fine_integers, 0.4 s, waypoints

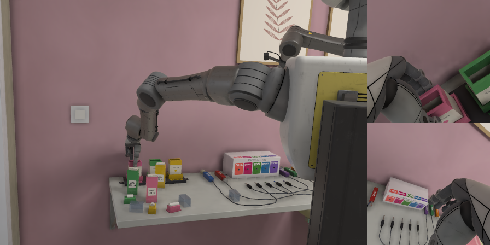R 611 93 455, 0 0 -100, 100 0 0, 104, tips 9 -10 133, 25 112 135, 7 113 135, -11 113 131. L 689 715 96, -1 0 -100, -90 -44 1, 34, tips 14 -23 134, 26 -73 136, 7 -74 135, -11 -47 60. Camera -765 304 563, 98 12 -17, 13 -99 5
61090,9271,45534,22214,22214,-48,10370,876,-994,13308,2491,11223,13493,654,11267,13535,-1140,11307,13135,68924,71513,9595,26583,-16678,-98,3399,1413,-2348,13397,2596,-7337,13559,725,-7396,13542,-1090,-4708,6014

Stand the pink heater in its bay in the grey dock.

61047,9273,45598,22214,22214,-23,10370,877,-993,13308,2491,11221,13493,655,11266,13535,-1140,11305,13136,68920,71517,10395,26581,-16682,-89,3755,1391,-2118,13405,2605,-7497,13576,721,-7556,13561,-1088,-4715,6014
